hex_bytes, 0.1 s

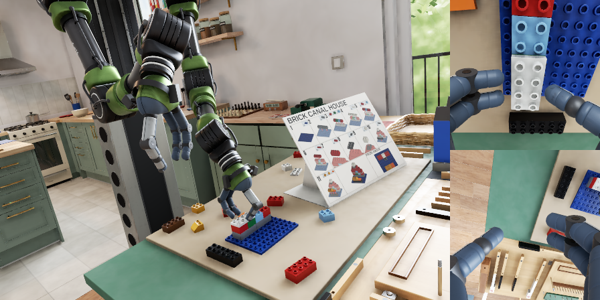R -129 151 588, 0 100 0, 42 0 91, 45, tips 0 -32 145, 12 30 146, -12 31 146. L -22 405 797, -2 100 -5, 67 -2 -74, 38, tips 0 28 129, 12 -28 131, -12 -27 131. Base. Camera 467, -4 25 97, 99 17 0

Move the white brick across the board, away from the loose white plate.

800800800800800800A3D8008008008008008008008008007FA800781800800800B4E800800800800800800800800800800800800
